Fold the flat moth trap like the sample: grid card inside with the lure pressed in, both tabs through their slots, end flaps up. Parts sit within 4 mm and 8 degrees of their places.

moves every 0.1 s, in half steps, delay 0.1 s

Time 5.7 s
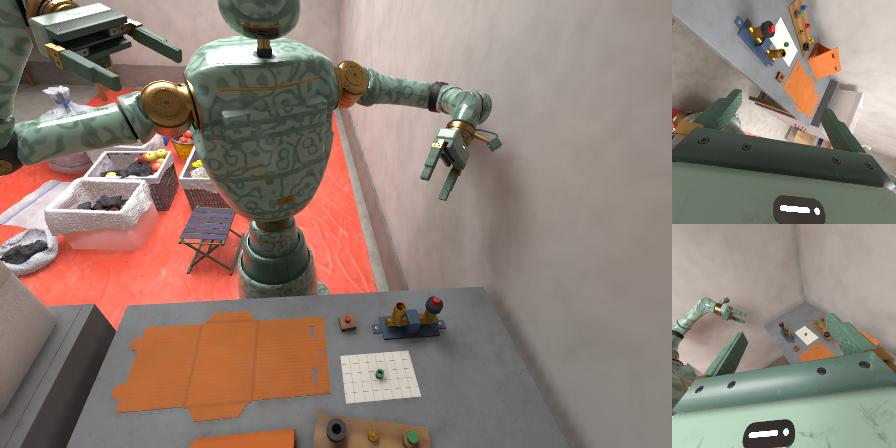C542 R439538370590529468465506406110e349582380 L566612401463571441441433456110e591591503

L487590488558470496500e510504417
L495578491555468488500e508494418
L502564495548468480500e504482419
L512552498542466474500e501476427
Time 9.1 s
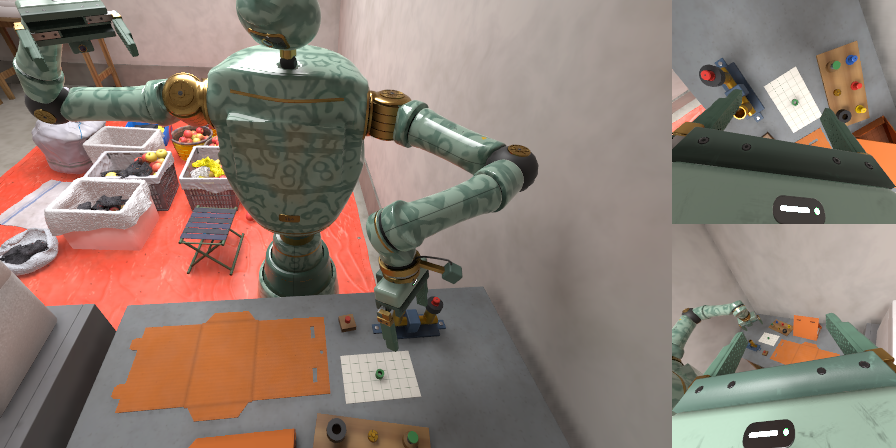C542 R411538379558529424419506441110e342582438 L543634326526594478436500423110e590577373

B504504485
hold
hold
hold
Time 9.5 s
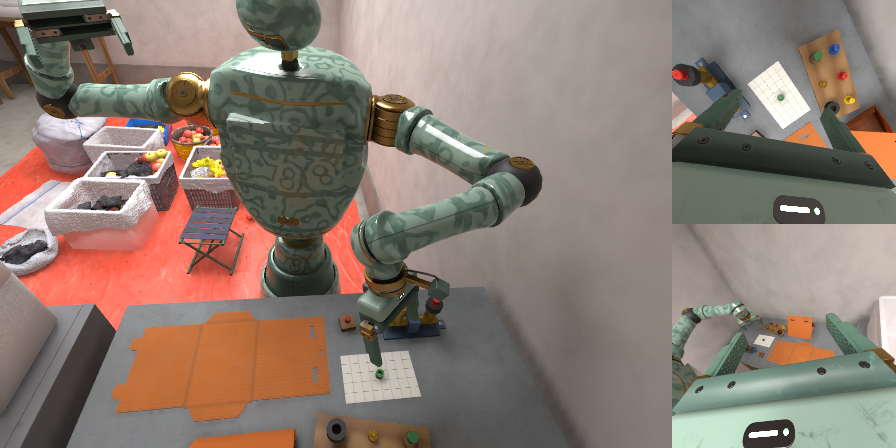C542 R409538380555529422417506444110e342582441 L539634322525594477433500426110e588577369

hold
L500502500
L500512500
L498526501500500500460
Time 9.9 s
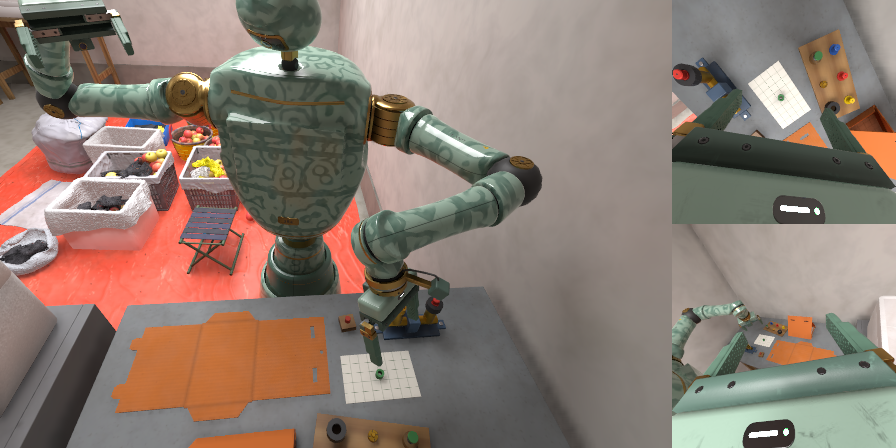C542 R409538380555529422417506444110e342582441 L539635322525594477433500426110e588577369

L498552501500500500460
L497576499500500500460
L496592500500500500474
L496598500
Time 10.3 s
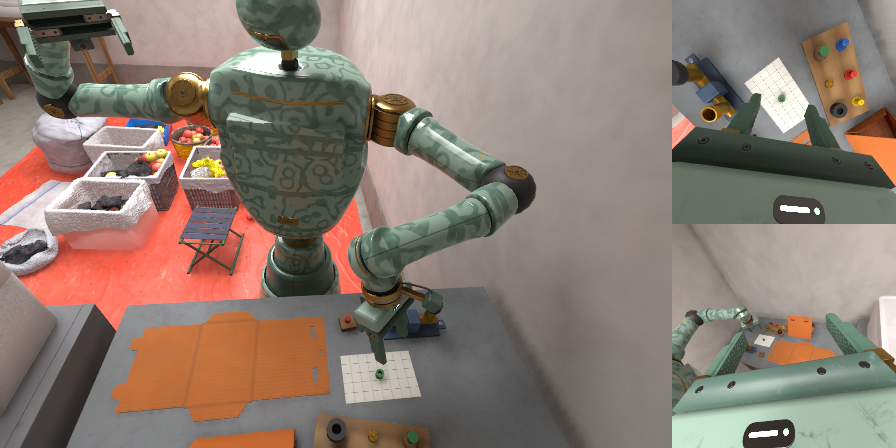C542 R409538380555529422417506444110e342582441 L538647322525594478433500425048e587585369

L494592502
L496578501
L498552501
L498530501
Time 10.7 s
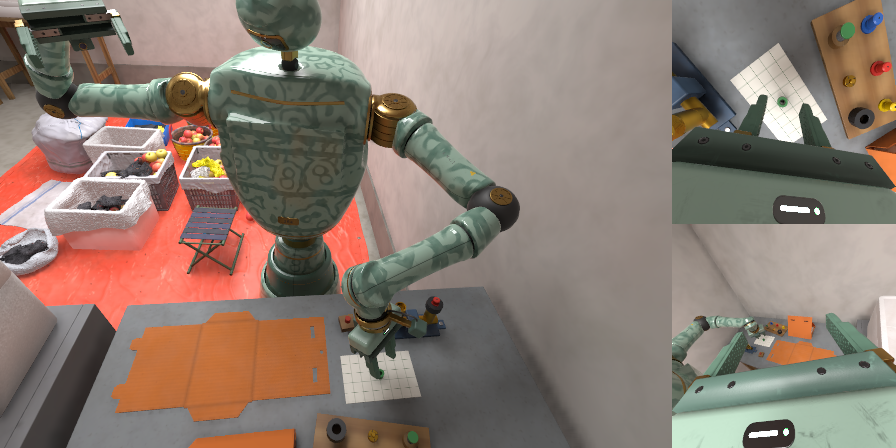C542 R409538380555529422417506444110e342582441 L537665322525594478433500426045e584594368

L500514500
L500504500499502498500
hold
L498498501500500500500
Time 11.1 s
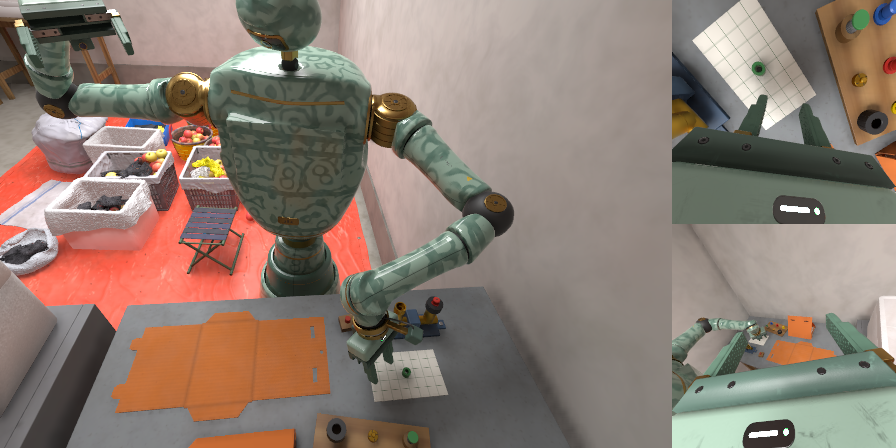C542 R409538380555529422417506444110e342582441 L537668322526594477433500426045e584595368

L501500502
L507500502500492500500
L515500501500486500500e502490499
L524500502500476500500e504484499
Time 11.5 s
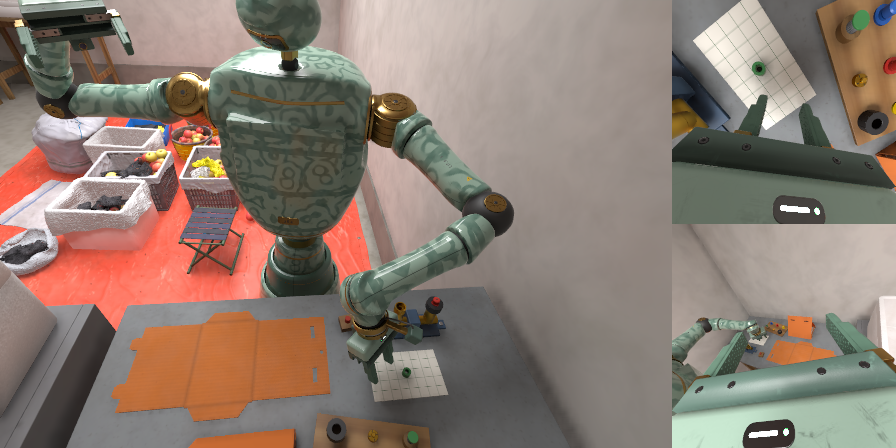C542 R409538380555529422417506444110e342582441 L538668322526594478436500423045e584595368

L530500502500468500500e504488500
L536500504500462500500
L536500504500462500500
L534502505500464500500
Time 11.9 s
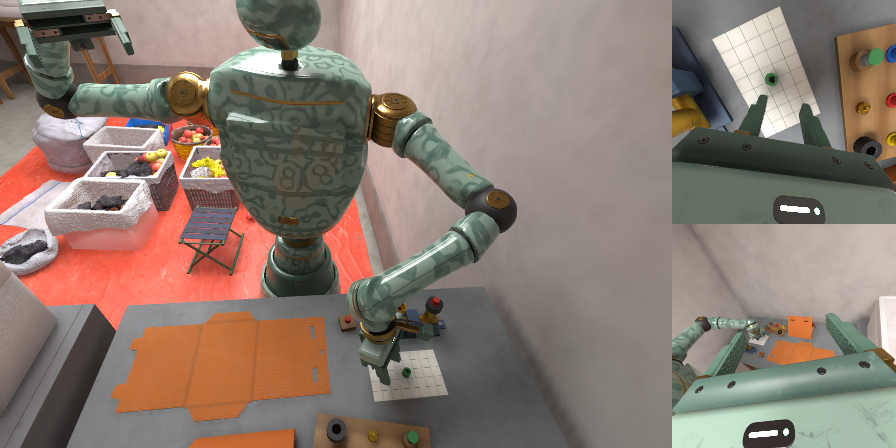C542 R409538380555529422417506444110e342582441 L545668322530594485455500411045e585594369

L532502505500464500500
L529502504499468498500
L524504502499474498494
L513512501500486500500
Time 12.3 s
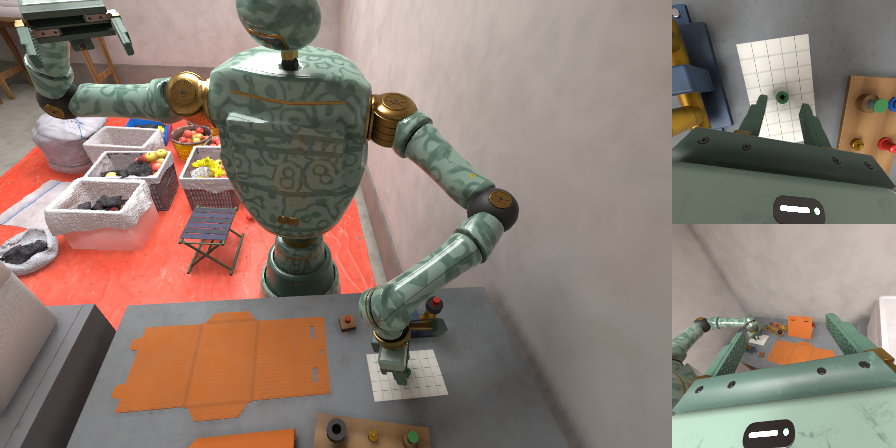C542 R409538380555529422417506444110e342582441 L551669323533594493478500402045e586595370

L505518502
L501520502500500500500
L500514500
L500508500
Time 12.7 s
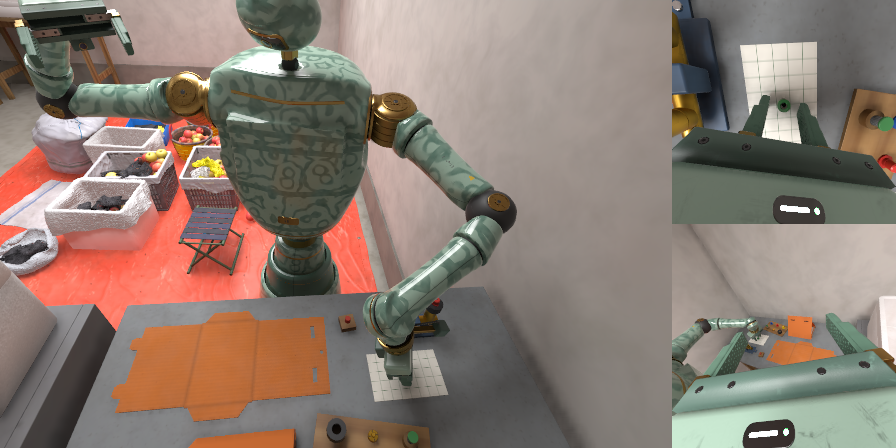C542 R409538380555529422417506444110e342582441 L552673323534594494482500402039e586597370

hold
hold
hold
L500498500500500500460
hold
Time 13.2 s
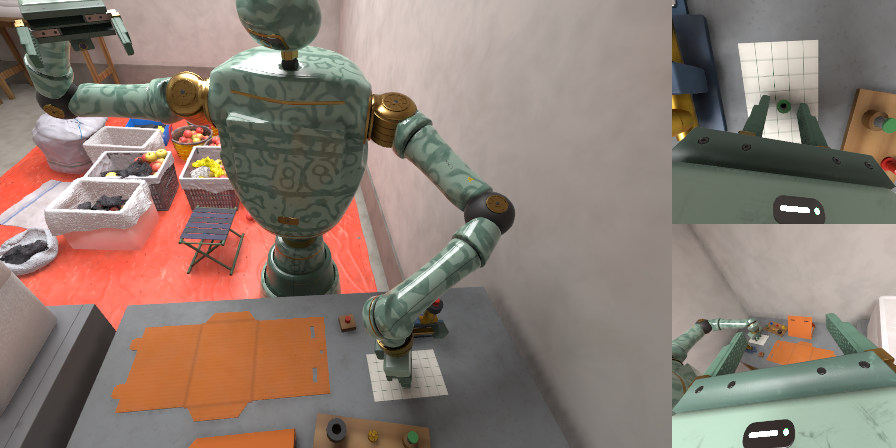C542 R409538380555529422417506444110e342582441 L552673323534594494482500402039e586597370

hold
hold
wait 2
R500510496501498504500 L498492501
R500526487503494508460 L498480501500502500500
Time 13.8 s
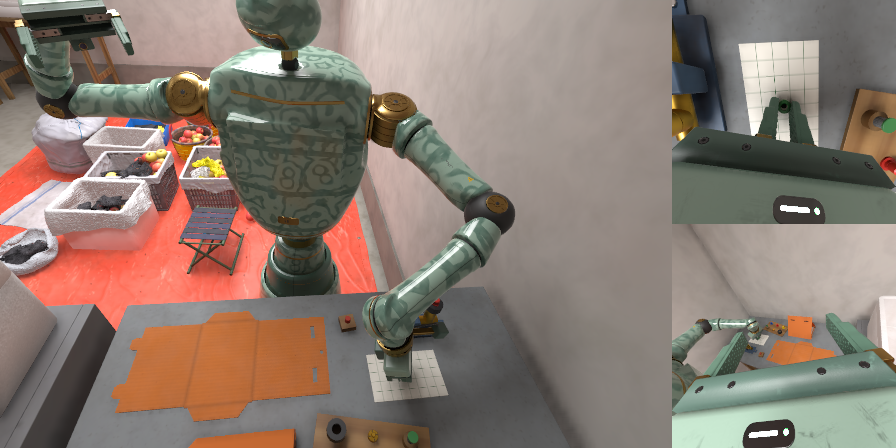C542 R409538380555529422417506444110e343582441 L552673323534594494482500402016e586597370

R500548477505490513460 L492462501500508500500
R500566466508486516460 L481446501500516500500
R499582458510484522476 L467436502500524500500
R497592452509482524500 L453438500500532500500
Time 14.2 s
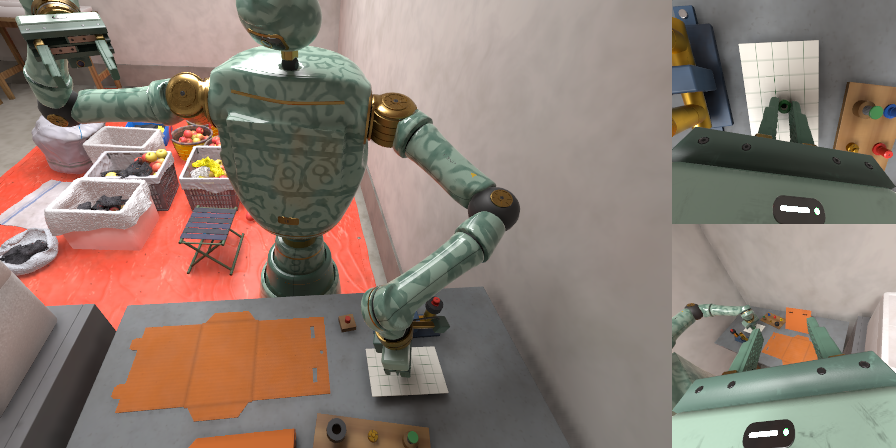C542 R410549374558538428422501438049e343588437 L549664323533594491474500403016e587591369

R499598451510480526500 L437452502500536500500
R499598451512480526500 L422468503500536500500
R497596452512480527500 L410484505500538500500
R496596450510480528500e494468502 L406494505500538500500
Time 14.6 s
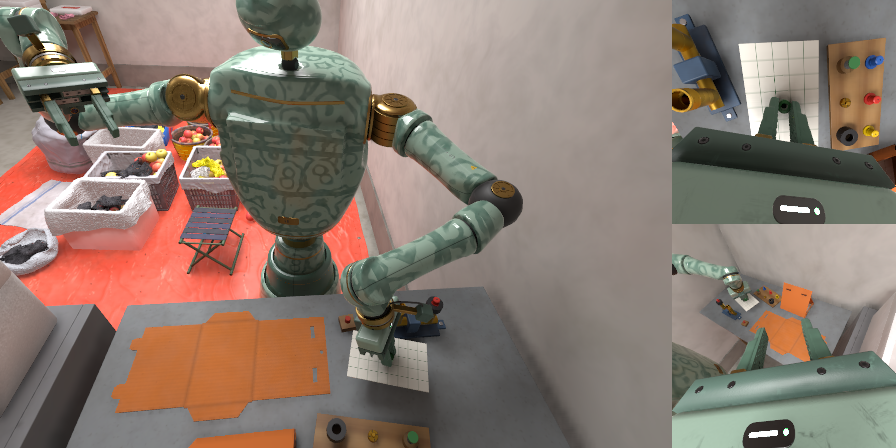C542 R409570364559554440433492426048e343589438 L535655324530594483450500413016e580587365

R495596451510482526500e501484478 L403498504500538500500
R494596449510482526500e507520450 L401500505501538502500
R495594451510480526500 L400500505501538502500e435490473
R496594450510480526500 L402500506501538502500e431482474
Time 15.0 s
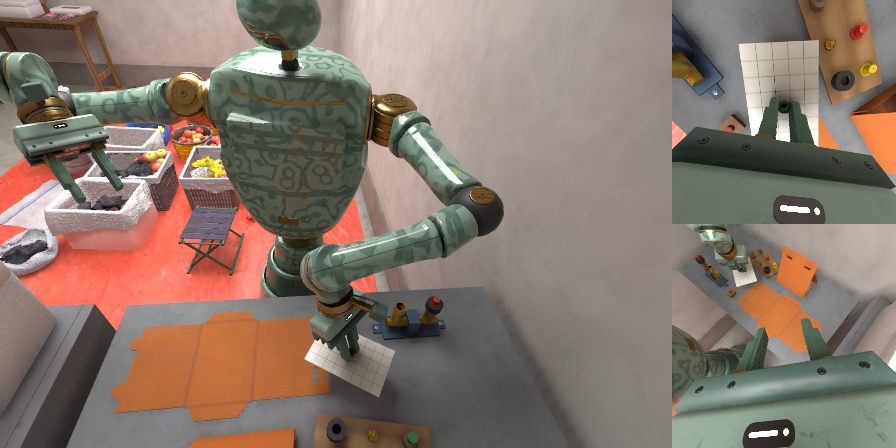C542 R408591353555569454447487416048e345591429 L515655325524594476428500430016e567587358

R495594451510482528500 L402498506500538500500
R495594451510482528500 L403500508500538500500
R494594449510482528500 L402498506501538502500
R493594447510482526500 L402498506501538502500
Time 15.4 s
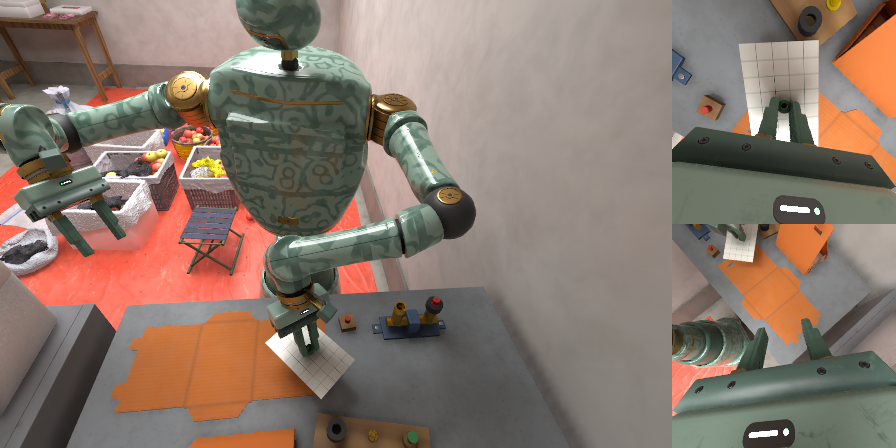C542 R408612343547582468463485408048e349596416 L494655326517594470412501453016e552585355

R494592449510480526500 L400498507499538503500
R492592450510480526500 L401500509498538501500
R491592448509482529500 L405504508500538500500
R491592448509482529500 L411510507500536500500
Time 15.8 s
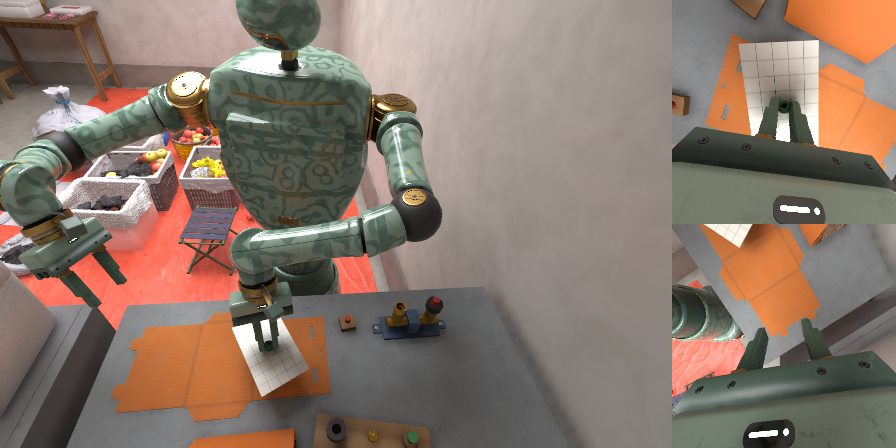C542 R406632332534592481480487403048e357599404 L473655328508594467402501479016e537586354

R491592448508482527500 L424522507501534502500
R491592448508482527500 L438534506499534503500
R493590447508482527500 L452548503499532503500
R493586447510482526500 L465552502498526501500
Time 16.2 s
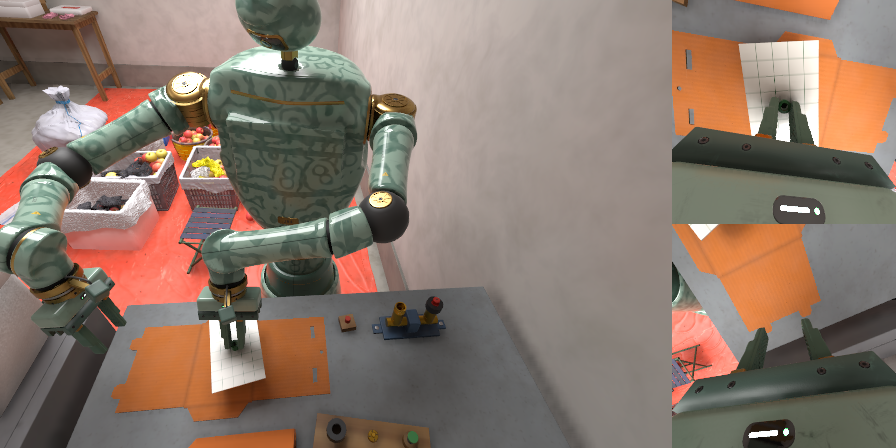C542 R404652322518598492496492400048e368602391 L457661329499594466400500504016e527592356

R493576452509484524500 L477544502500520500500
R492564460506486521500 L486530503500514500500
R495544474501490515500 L494516502
R496526484501494508500
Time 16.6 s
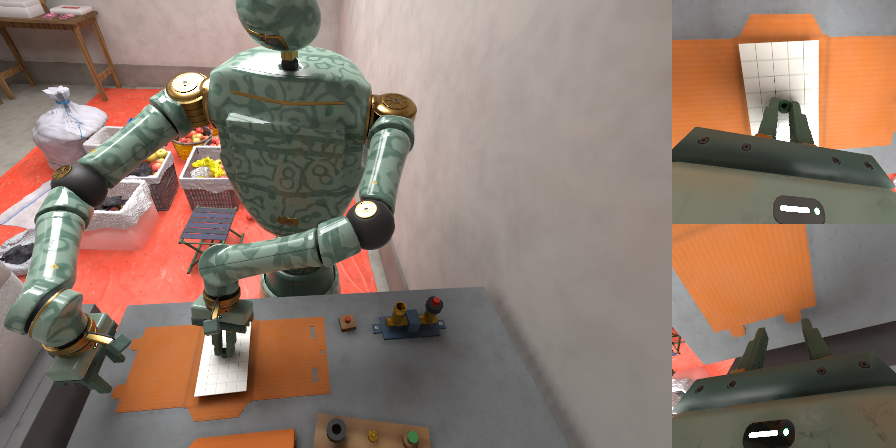C542 R403668313503600500509500400048e380603381 L453669329495594467401500517016e524596357

R497510492
L500498500
hold
hold
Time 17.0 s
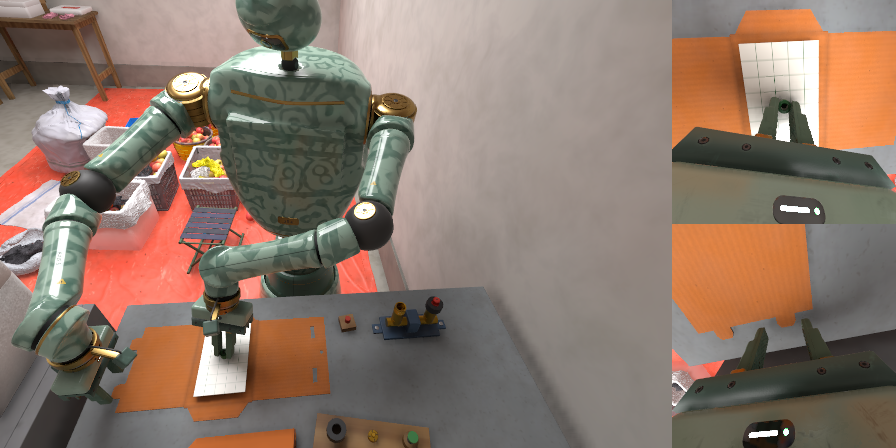C542 R403670312500600500511500401048e382604380 L453670329495594467401500517016e524597358

hold
hold
hold
L501498502
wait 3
L502502499500502500500
L501506497
L501510497
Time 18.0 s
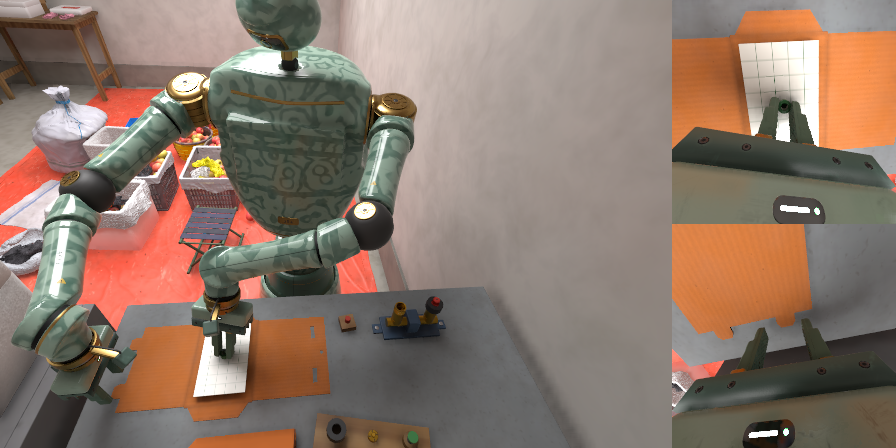C542 R403670312500600500511500401048e382604380 L453670329494594467402500518016e524597358

L499512498501502502500
L500510500
L501506502
L501502502
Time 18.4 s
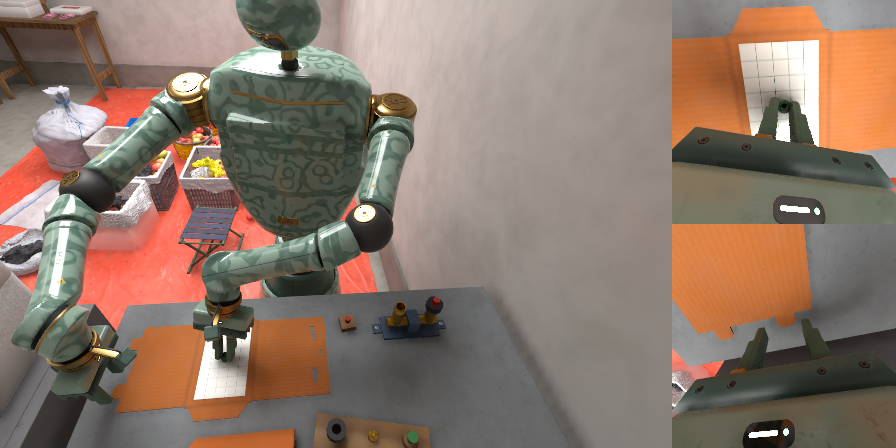C542 R403670312500600500511500401048e382604380 L453673328493594467402500519016e524598358

hold
hold
L500500500500500500520
hold
hold
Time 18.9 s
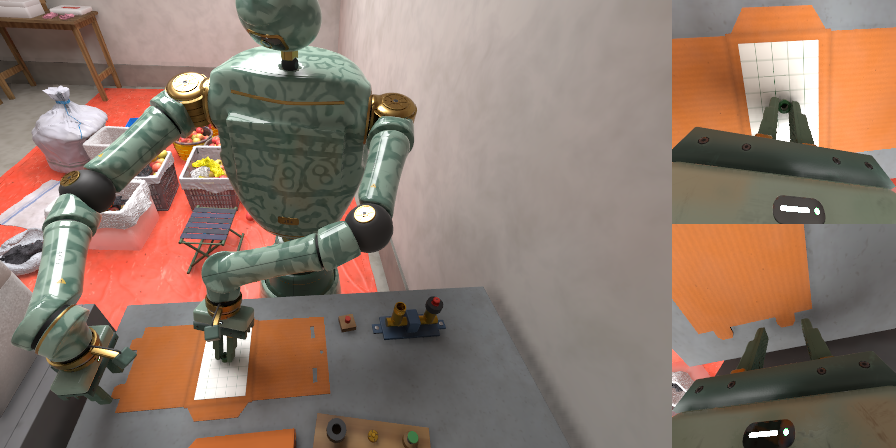C542 R403670312500600500511500401048e382604380 L453673328494594467402500519036e524599358

L501498502
L501494502
L501486502
L505472502500496500500
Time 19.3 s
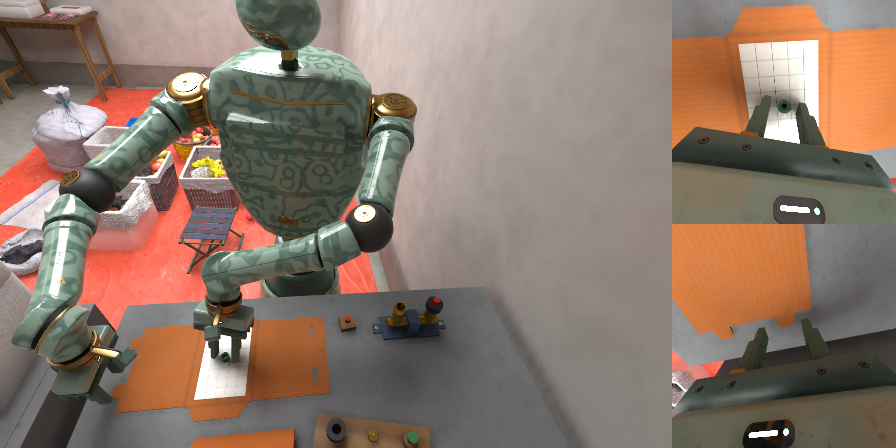C542 R403670312500600500511500401048e382604380 L453672329493594467402500519036e525598358

L515456505500490500500
L529446510500482500504
L549448518499474498500
L569460526499468498500
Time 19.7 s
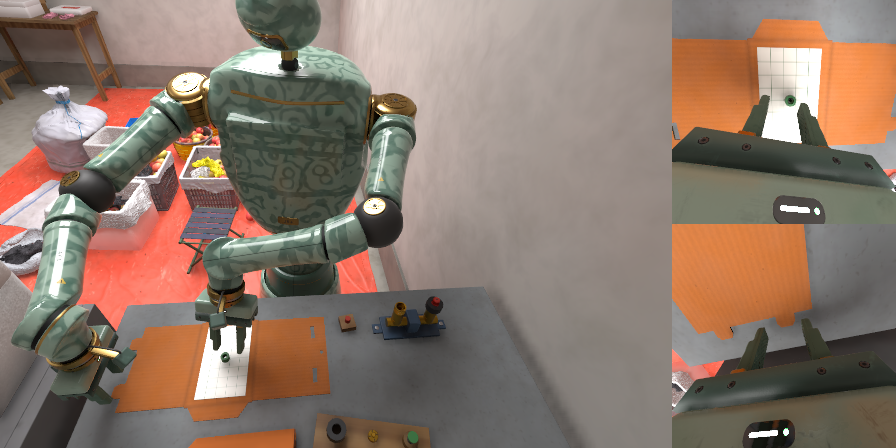C542 R403670312500600500511500401048e382604380 L459662331498594466400500507040e530591355

L586476530500464500500
L598490534500462500500
L603498536499462498500
L606500538499462498500e568476500
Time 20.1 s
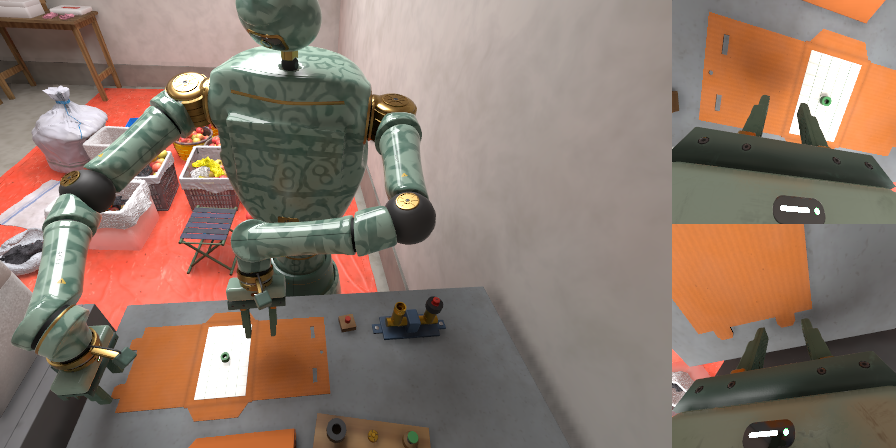C542 R403670312500600500511500401048e382604380 L478659337506594466402499481040e544588354

L606500540499462498500e570474504
L604500540502462499500e572484510
L604500540502460499500
L604504538501462497500
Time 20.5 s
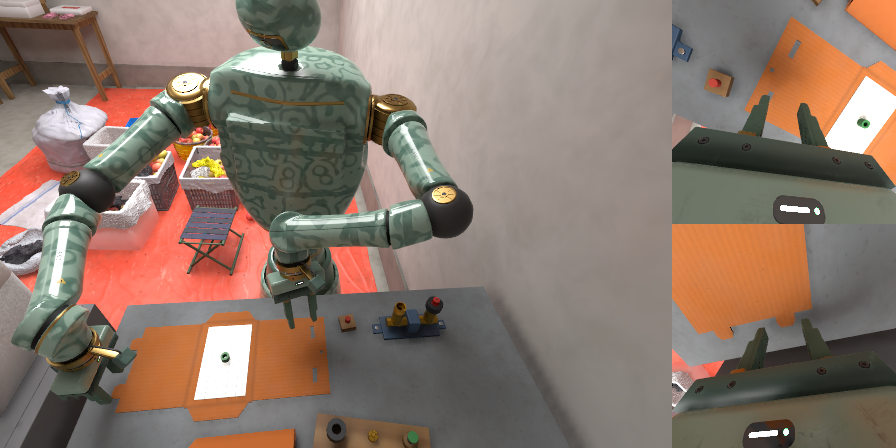C542 R403670312500600500511500401048e382604380 L499658345515594469411499455040e560584356

L599508538501462497500
R500500500 L585514535501466497500
L568522528499470498500
L546526519499478498500
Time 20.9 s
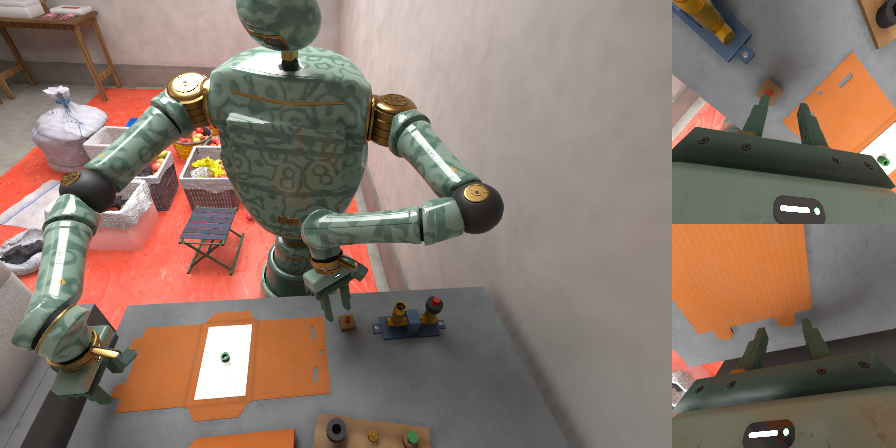C542 R403670312500600500511500401048e382604380 L517661352523594473424500435040e573586361

L528524511500484500500
L513516506
hold
hold
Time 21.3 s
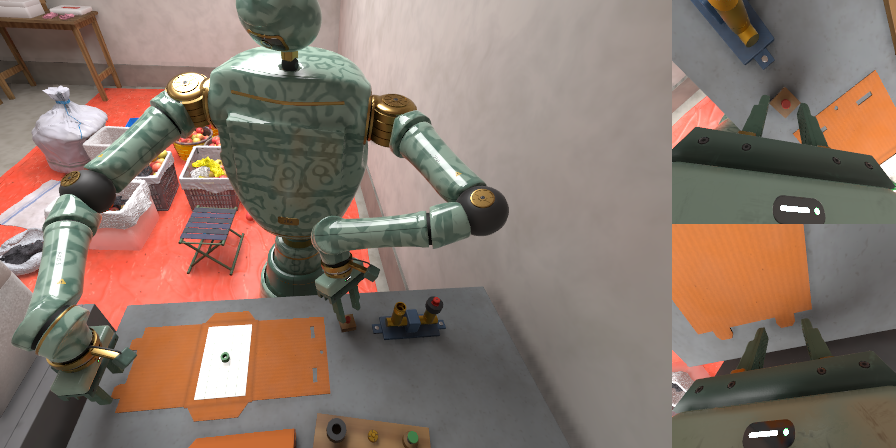C542 R403670312500600500511500401048e382604380 L521665353524594475429500429040e575588362

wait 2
L499504498500498500489
L499508496
L499512496500500500500
L499514496e490498495
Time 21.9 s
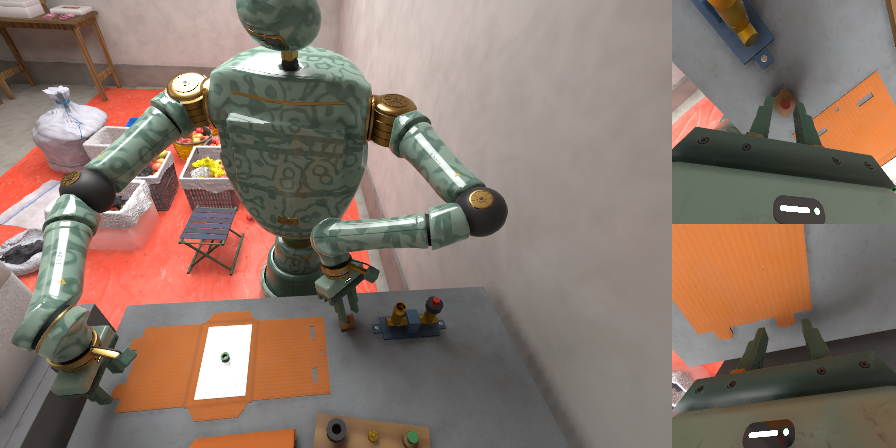C542 R403670312500600500511500401048e382604380 L521666353525594476430500429029e575589362

L497512499e489492493
L498508501e492492495
hold
hold
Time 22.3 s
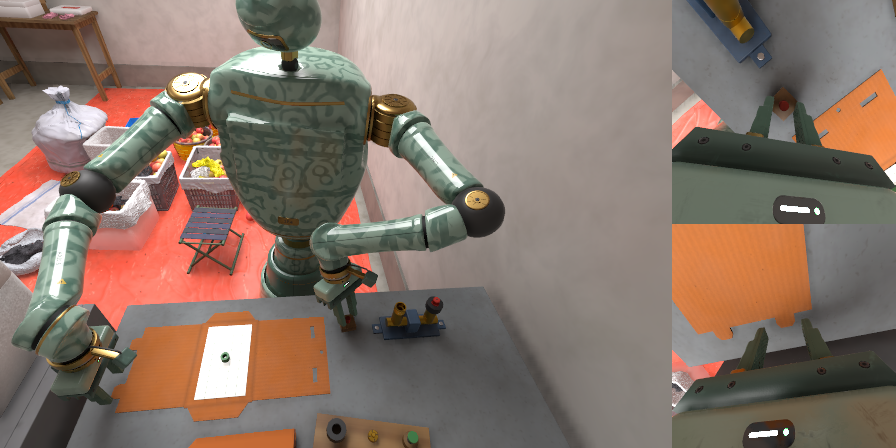C542 R403670312500600500511500401048e382604380 L520669352525594475430500429029e573588361

hold
L500500500500500500471
hold
hold
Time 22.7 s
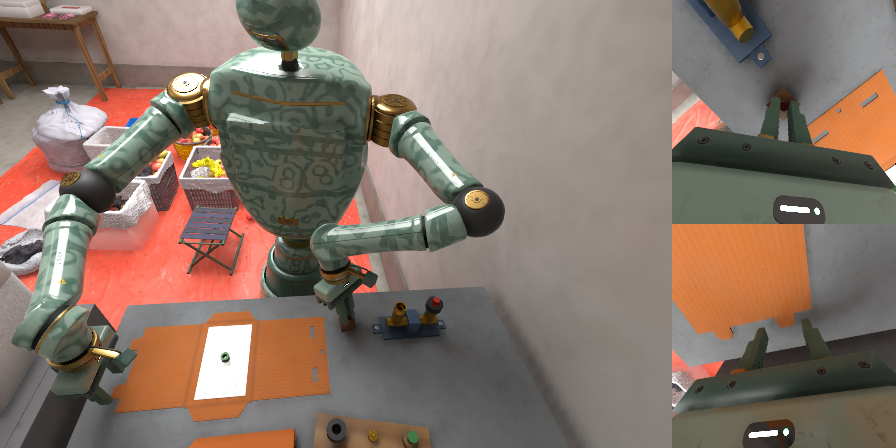C542 R403670312500600500511500401048e382604380 L520669352525594476430500429012e573588361

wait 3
L500490500
L498480501500502500500
L489470498500508500500
L474466493500514500500
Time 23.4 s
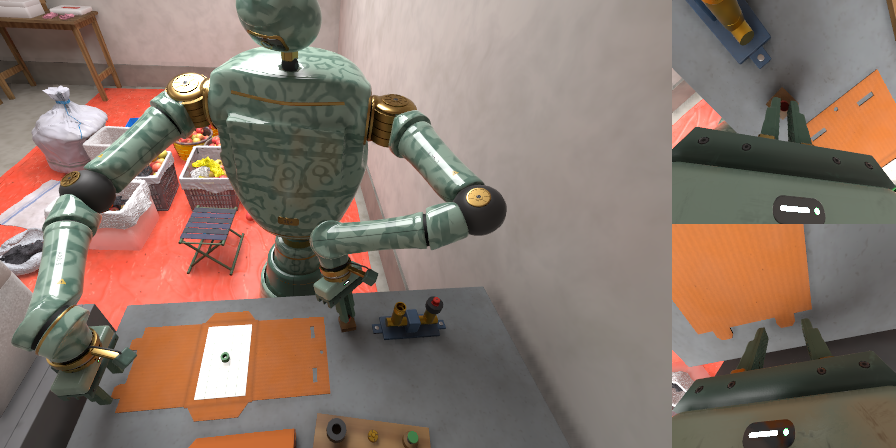C542 R403670312500600500511500401048e382604380 L519665352524594475428500431012e573586361

L452470486500524500500
L435480479500532500500
L421490476500536500500
L414496474500538500500
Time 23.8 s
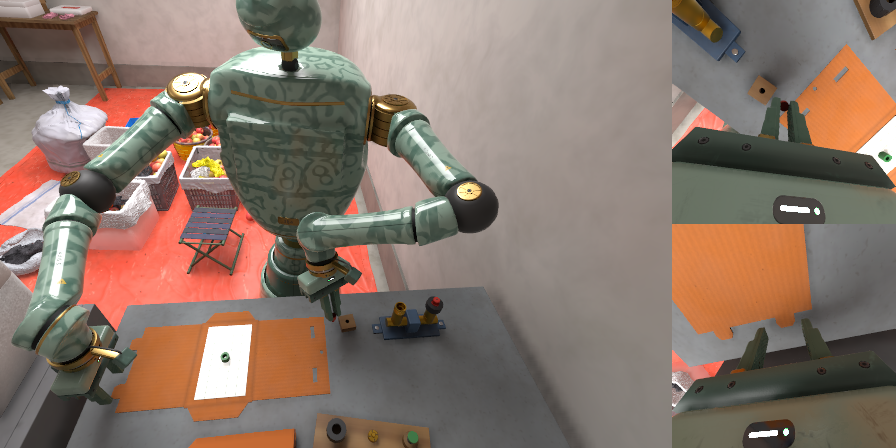C542 R403670312500600500511500401048e382604380 L507661348519594471415500447012e564583357

L412498475500540500500
L412498475499540503500
L412498475499540503500
L414500474499540503500
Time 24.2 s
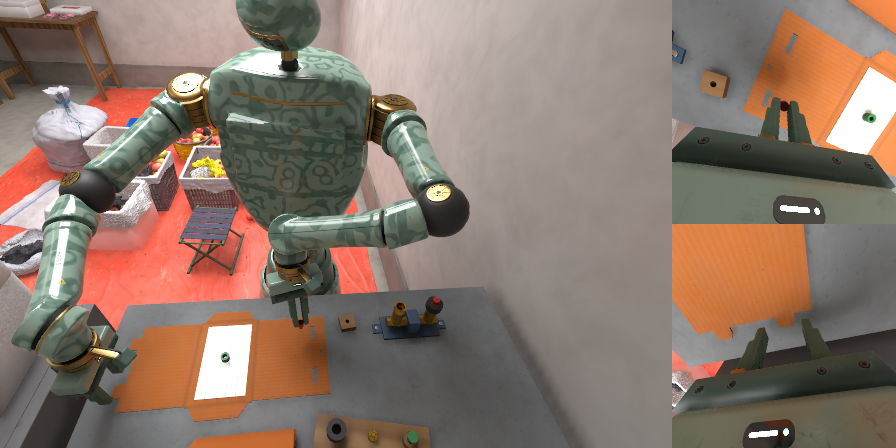C542 R403670312500600500511500401048e382604380 L488661343509594466403500474012e550583354

L412500475500542500500
L412498475500542500500
L412498475501540502500
L414500476499540503500
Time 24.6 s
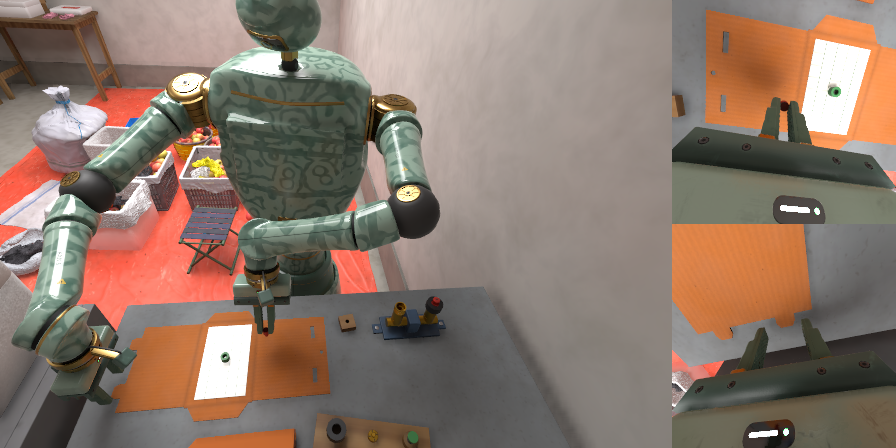C542 R403670312500600500511500401048e382604380 L470661337500594466400501503012e538584354

L421504478499538503500
L432506483499532503500
L453508488500524500500
L474508493498516501500
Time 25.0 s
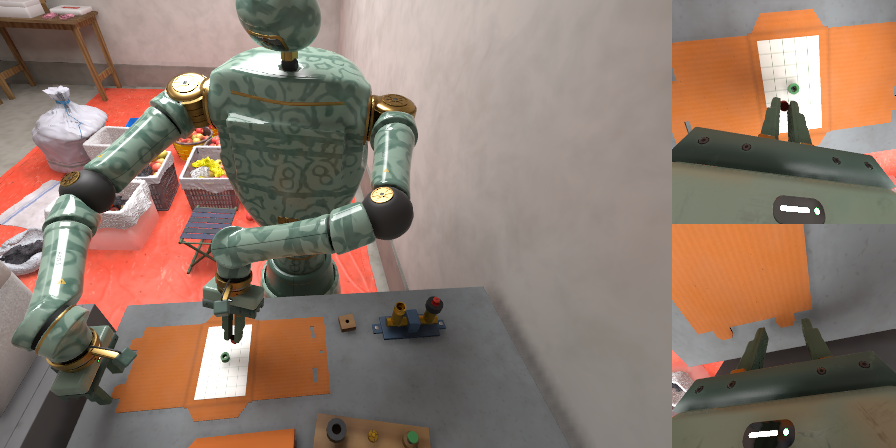C542 R403670312500600500511500401048e382604380 L455662333491594467404500526012e529587355

L489504498
hold
hold
hold
L500504494
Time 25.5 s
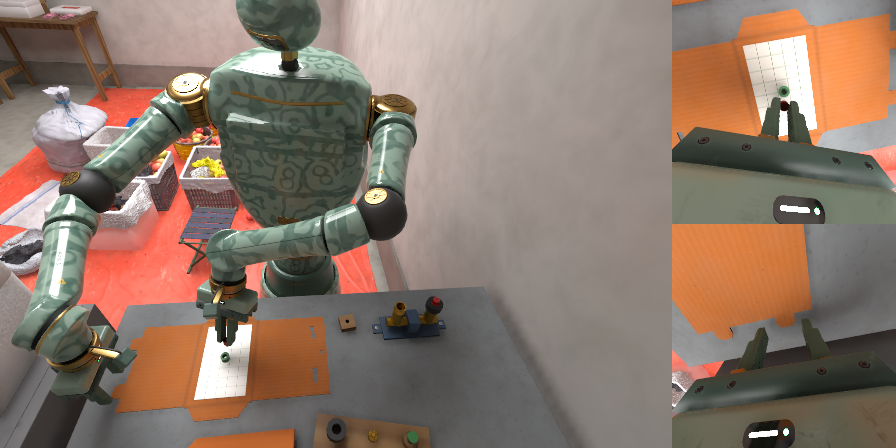C542 R403670312500600500511500401048e382604380 L454662333490594466404500529012e528587355

L497506486
L496508482
L495510481
L498512488
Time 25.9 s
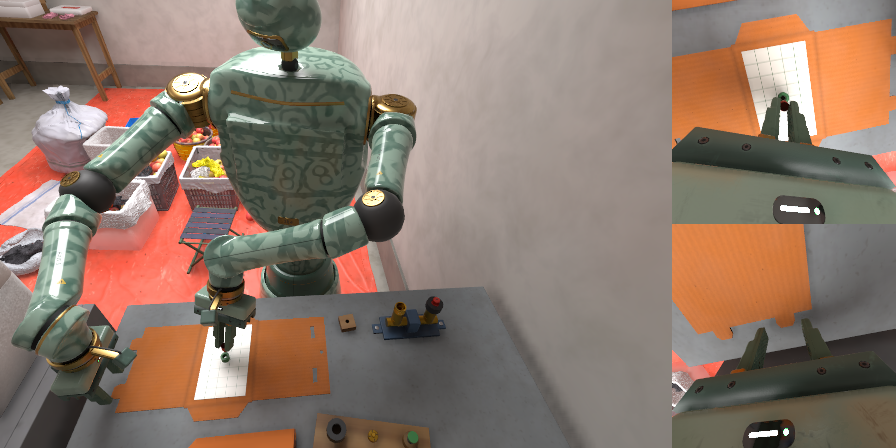C542 R403670312500600500511500401048e382604380 L453664329490594466404500529012e527589355

L499514496500502500500
L500516500
L500518500
L500520500
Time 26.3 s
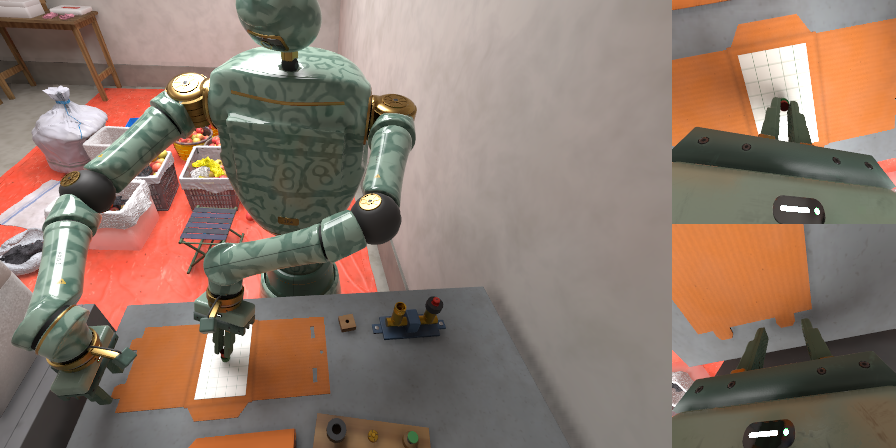C542 R403670312500600500511500401048e382604380 L453668329490594467405500530012e526591356

L500518500
L499522498
L499528498
L499528498
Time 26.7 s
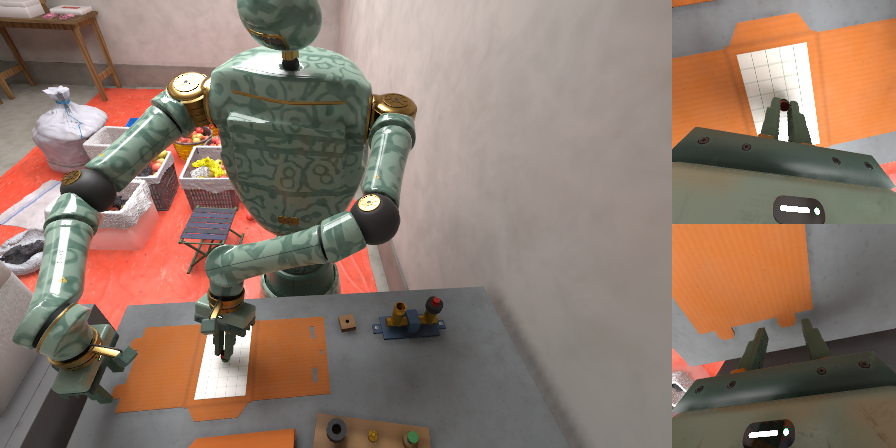C542 R403670312500600500511500401048e382604380 L453669329489593465405500530013e526593356

L500524500
L500520500
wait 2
L502516499
L503512501
L503504501
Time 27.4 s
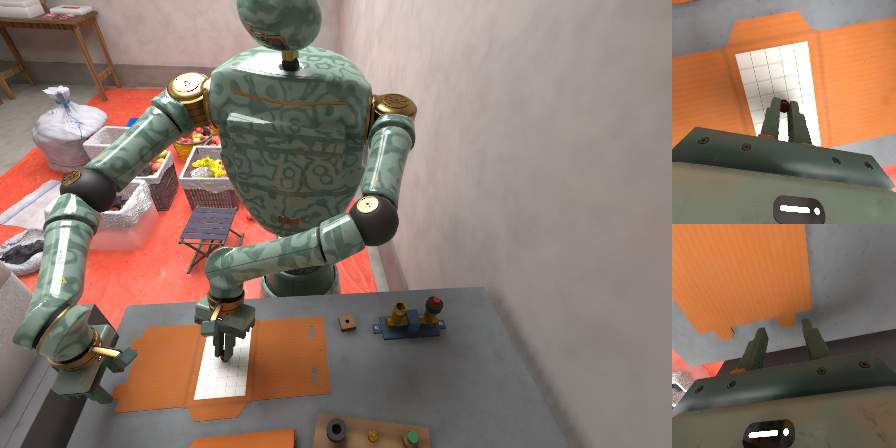C542 R403670312500600500511500401048e382604380 L453670328489593466405500530012e526593356

L501496504
L501492504
L501490504
R501498502
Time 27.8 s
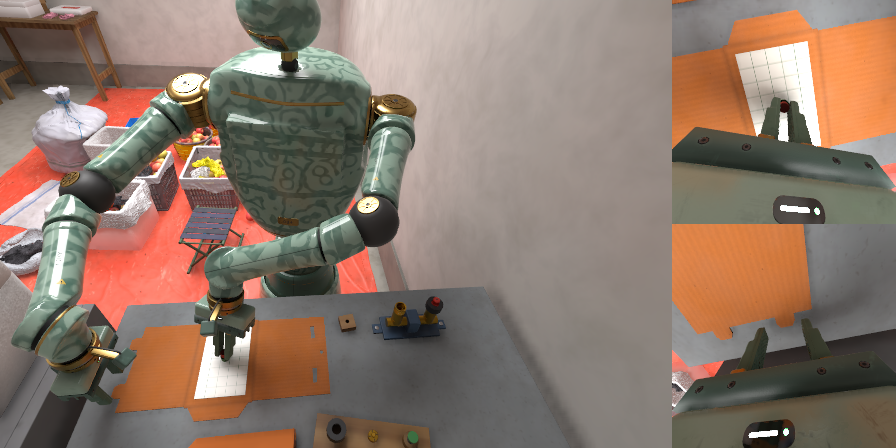C542 R403670312500600500511500401048e382604380 L453669329489594466405500530012e526592356

hold
hold
L499502498
L499504498
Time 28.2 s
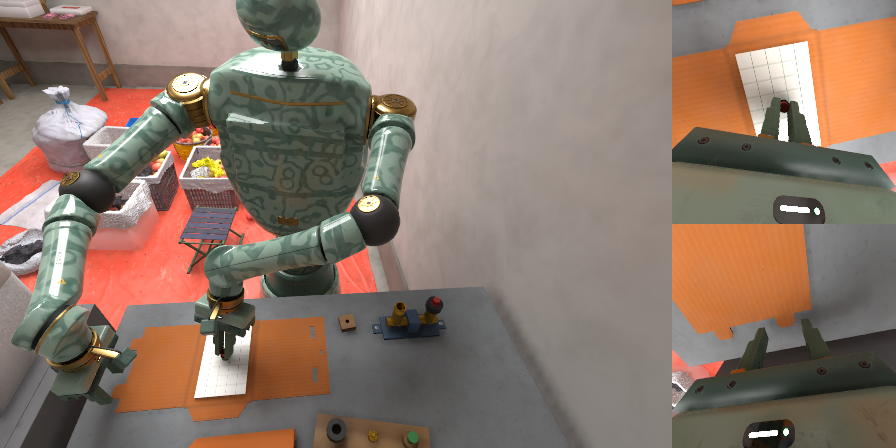C542 R403670312500600500511500401048e382604380 L453669329490594467405500530012e526592356

L499504498
L499504498
L500502500
L501500502500498500520
